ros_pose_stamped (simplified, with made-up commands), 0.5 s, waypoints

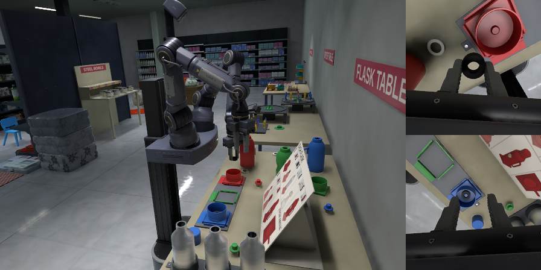R 395 -368 307, 1 0 -100, 82 -57 0, 41. L 295 -36 124, 1 1 -100, -63 -78 -1, 32. Base. Camera 572 -1365 690, -30 90 -30, 95 30 -6
right_pose: {position: {x: 0.3945, y: -0.3679, z: 0.3074}, orientation: {x: 0.887, y: 0.462, z: 0.003, w: 0.000}}
right_gripper: {position: 0.0409}
left_pose: {position: {x: 0.2946, y: -0.0362, z: 0.1236}, orientation: {x: -0.942, y: 0.334, z: -0.002, w: 0.006}}
left_gripper: {position: 0.0322}
base: {forward: 0.0000, left: 0.0000, turn_left: 0.000}

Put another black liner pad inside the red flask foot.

right_pose: {position: {x: 0.3944, y: -0.3680, z: 0.3074}, orientation: {x: 0.887, y: 0.462, z: 0.003, w: 0.000}}
left_pose: {position: {x: 0.2992, y: -0.0915, z: 0.0917}, orientation: {x: -0.937, y: 0.350, z: -0.003, w: 0.000}}
left_gripper: {position: 0.0308}
base: {forward: 0.0001, left: 0.0002, turn_left: 0.000}
